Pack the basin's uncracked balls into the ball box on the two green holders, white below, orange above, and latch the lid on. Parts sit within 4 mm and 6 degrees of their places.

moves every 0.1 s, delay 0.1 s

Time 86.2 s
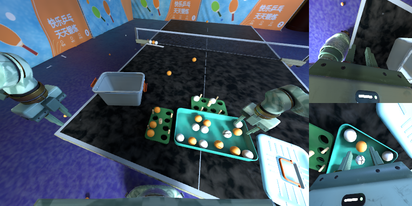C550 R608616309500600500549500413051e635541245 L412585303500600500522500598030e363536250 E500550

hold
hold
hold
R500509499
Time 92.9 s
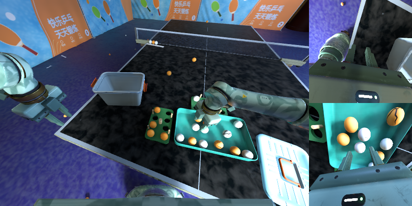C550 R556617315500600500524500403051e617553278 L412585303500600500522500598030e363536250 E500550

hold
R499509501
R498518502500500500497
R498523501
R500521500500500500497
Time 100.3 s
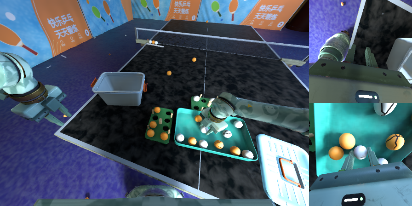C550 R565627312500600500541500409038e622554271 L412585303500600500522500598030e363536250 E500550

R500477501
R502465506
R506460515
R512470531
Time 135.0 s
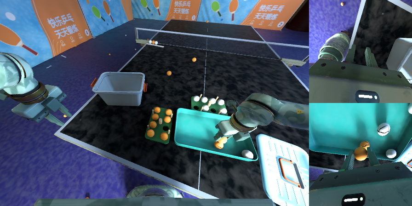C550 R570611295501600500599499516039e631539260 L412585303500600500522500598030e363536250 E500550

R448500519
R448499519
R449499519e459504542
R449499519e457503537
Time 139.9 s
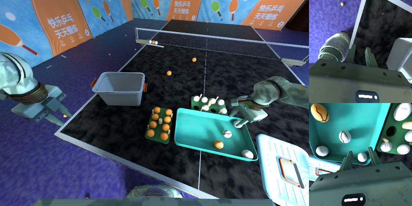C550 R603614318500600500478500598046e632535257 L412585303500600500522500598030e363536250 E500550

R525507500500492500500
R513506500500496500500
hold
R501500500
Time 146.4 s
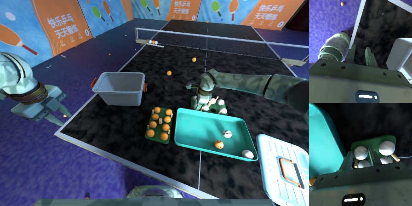C550 R565627351501600500519500598046e601544295 L412585303500600500522500598030e363536250 E500550

R500489500
R501476499
R504464492
R509461483
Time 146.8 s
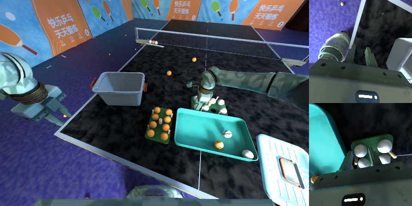C550 R565623351501600500519500598046e602541294 L412585303500600500522500598030e363536250 E500550

R518473469
R525490457
R528500451
R529502450
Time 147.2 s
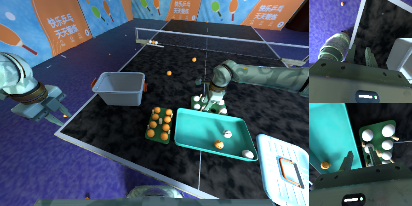C550 R572612339501600501519499598046e614534285 L412585303500600500522500598030e363536250 E500550

R529503450e532497456
R529503449
R528502449
R529502450
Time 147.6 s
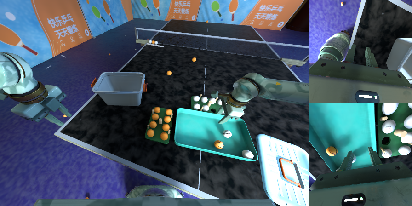C550 R584612318500600501519499598046e628533266 L412585303500600500522500598030e363536250 E500550

R529503450
R529503449
R528504450
R527505452
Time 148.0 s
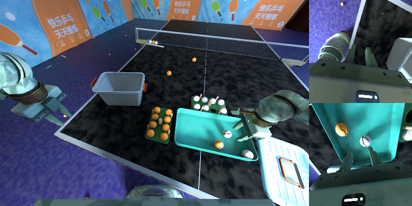C550 R596613297500600501519499598046e637537241 L412585303500600500522500598030e363536250 E500550

R522507462
R515509474
R507507487
R503503495
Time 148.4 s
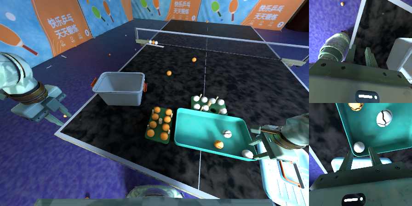C550 R605616281500600501519499598046e637539220 L412585303500600500522500598030e363536250 E500550

hold
hold
hold
R498505500500500500497
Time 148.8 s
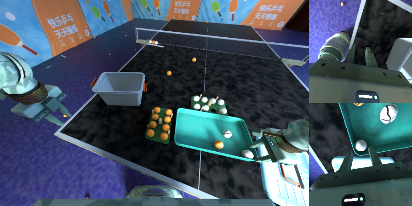C550 R606617280500600500519500598046e637539218 L412585303500600500522500598030e363536250 E500550

R497511501500500500496
R498512502500500500497
R500510504
R501505506500500500497
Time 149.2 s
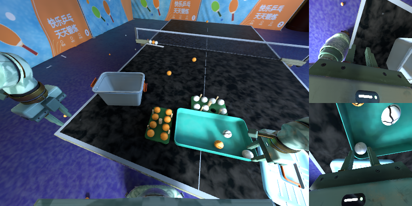C550 R605621281500600500519500598040e637539221 L412585303500600500522500598030e363536250 E500550

R501501507
R502501509500500500497
R502501510
R502501510501500500497
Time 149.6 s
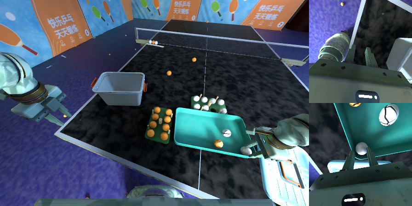C550 R606622284500600499519501598035e637539225 L412585303500600500522500598030e363536250 E500550

R502500509
R502497507
R502493506
R501489503
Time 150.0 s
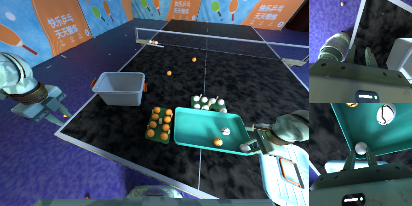C550 R606621287500600500519500598032e637539228 L412585303500600500522500598030e363536250 E500550

R500487500500500500514
R500490499
R500494500
hold
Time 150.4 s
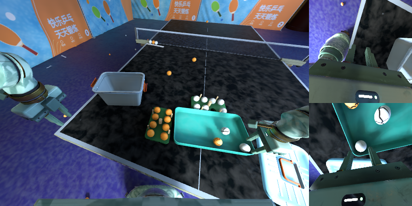C550 R606617288500600500519500598046e637538227 L412585303500600500522500598030e363536250 E500550

hold
hold
R499505500500500500497
R498511501500500500496
R499513502
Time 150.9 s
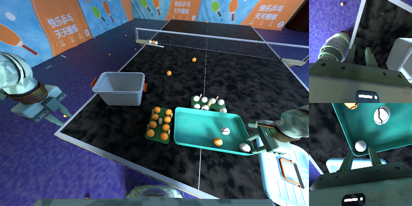C550 R606617288500600500519500598043e637538227 L412585303500600500522500598030e363536250 E500550

R500510503500500500497
R501505506
R501501508500500500497
R501500508
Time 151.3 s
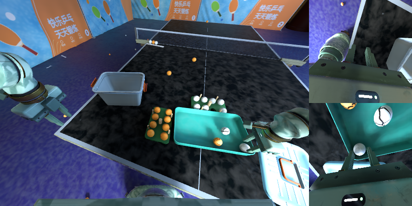C550 R606621290500600500519500598039e637538231 L412585303500600500522500598030e363536250 E500550

R502499508500500500497
R502496507
R501493505
R501489502
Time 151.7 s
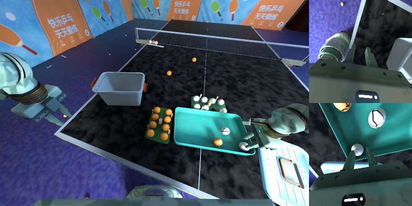C550 R607621293500600499519501598033e637538234 L412585303500600500522500598030e363536250 E500550

R500487500501500500513
R500490500
R500495500
R500498500
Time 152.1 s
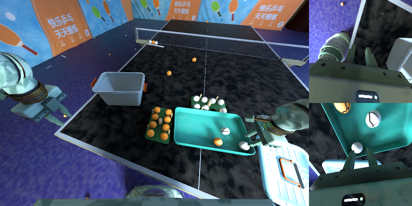C550 R607616294500600500519500598033e637538232 L412585303500600500522500598030e363536250 E500550

hold
hold
hold
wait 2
R499499499500506500500
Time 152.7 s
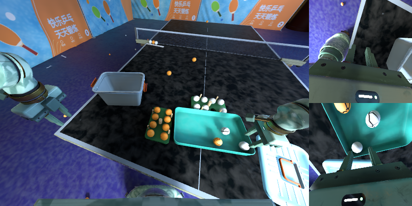C550 R607616294500600500519500598046e637538232 L412585303500600500522500598030e363536250 E500550

R499498498500511500500
R499498497500514500500
R498498496500516500500
R498499497500517500500
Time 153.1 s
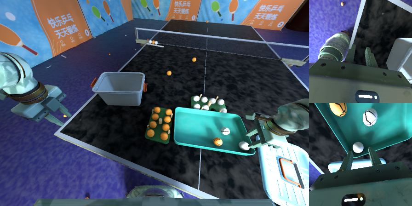C550 R606615293500600500535500594046e637538231 L412585303500600500522500598030e363536250 E500550

R498500497500516500500
R498503497500514500500
R498505496500512500500
R498504497500507500500
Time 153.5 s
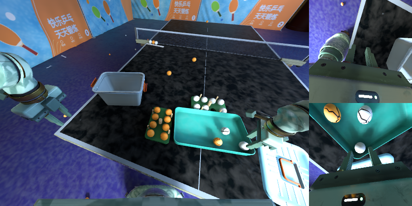C550 R606616292500600500555500583046e637538231 L412585303500600500522500598030e363536250 E500550

R499502499
R500501500
R500500500500500500500
R500500500
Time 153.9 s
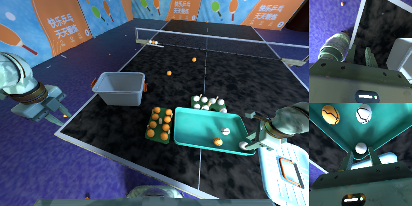C550 R605617291500600500559500581046e637538231 L412585303500600500522500598030e363536250 E500550

hold
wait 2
R500509500
R500518500
R500521500
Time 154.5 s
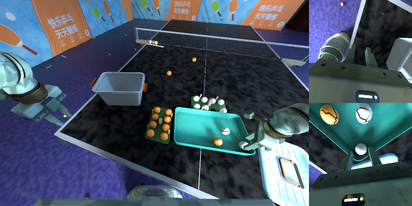C550 R605620291500600500559500581046e637538232 L412585303500600500522500598030e363536250 E500550

R500520500500500500497
R500513500500500500496
hold
R500500500501500500497
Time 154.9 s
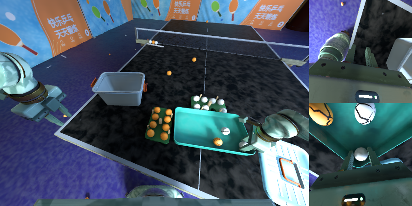C550 R605627291500600500559500581042e637539236 L412585303500600500522500598030e363536250 E500550

hold
R500500499500500500497
hold
hold
R500490500
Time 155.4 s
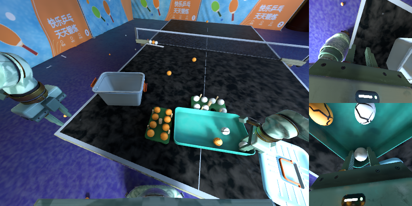C550 R605627291500600500559500581038e637539235 L412585303500600500522500598030e363536250 E500550

R500479501
R498467506
R496461513
R492470528
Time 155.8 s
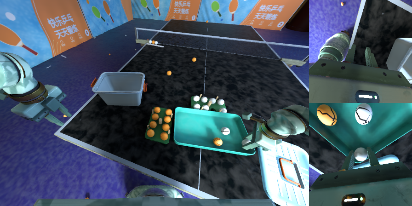C550 R605619293500600500559500581038e637538233 L412585303500600500522500598030e363536250 E500550

R487485542e495492546
R485495550
R486498552
R486500550
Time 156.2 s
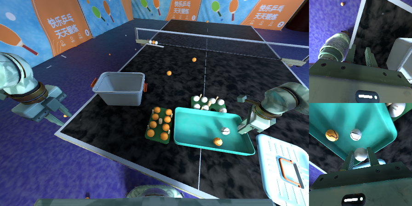C550 R600611308500600500559500581038e635535248 L412585303500600500522500598030e363536250 E500550

R486500550
R485500550
R485501549
R487507544
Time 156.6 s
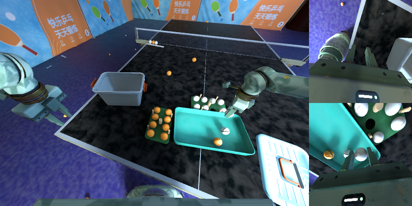C550 R594611330500600499559500581038e626534269 L412585303500600500522500598030e363536250 E500550

R490515537e475507531
R494525523e481511522
R497532509
R500531501
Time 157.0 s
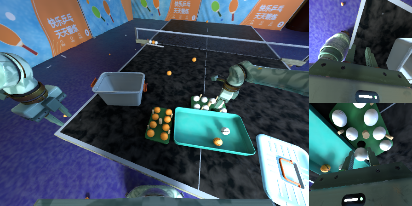C550 R590616346500600499559500581038e616536283 L412585303500600500522500598030e363536250 E500550

R501525499
R501515499
R500506499500500500508
hold
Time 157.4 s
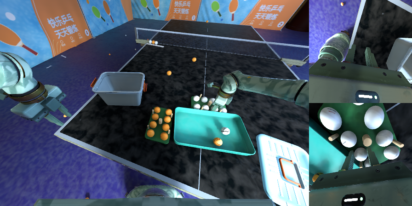C550 R590627346500600500559500581038e613542285 L412585303500600500522500598030e363536250 E500550

hold
hold
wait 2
R500489500 L510502501500500500506
R500478500 L522504504
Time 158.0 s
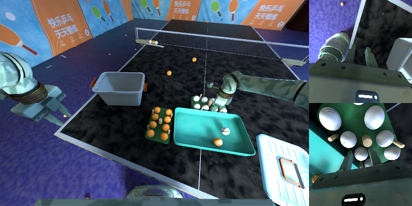C550 R590627346500600500559500581046e613542285 L412585303500600500522500598030e363536250 E500550

R500470501501504500500 L536507508
R500469501500509500497 L546510510
R499476503500513500500 L551511510
R498486504500517500500 L552511511
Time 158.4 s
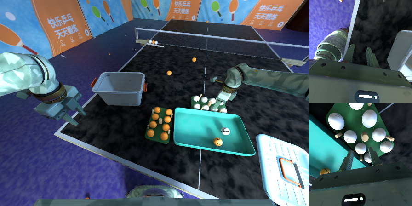C550 R590616347500600500564500577045e615537283 L426588306500600500522501598036e368538263 E500550

R498493504500518501497 L553511511501501499500
R498496504500518501500 L553511511
R498498504500519500497 L553511511
R498498504500519500500 L553511511
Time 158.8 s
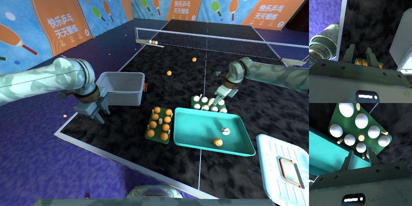C550 R589612348500600500581500558040e615536284 L448593311500600500523500597036e381541283 E500550

R499499504500518500500 L552511511
R499500504500518500500 L552511511
R499501504500519500500 L553511511e549511524
R498501504500519500500 L553511512500500499500e550512520
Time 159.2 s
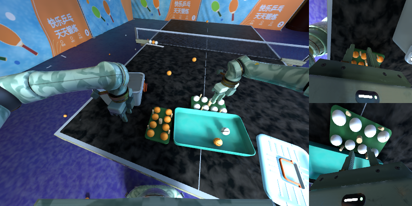C550 R588612350500600500594500534037e613536285 L471598316499600500523500597036e401544297 E500550

R498501504500518500500 L553511512e551511516
R498501504500518500500 L552513511e551511512
R498502505500518500500 L548519510e548515507
R498503505500518500500 L542525509e543519502
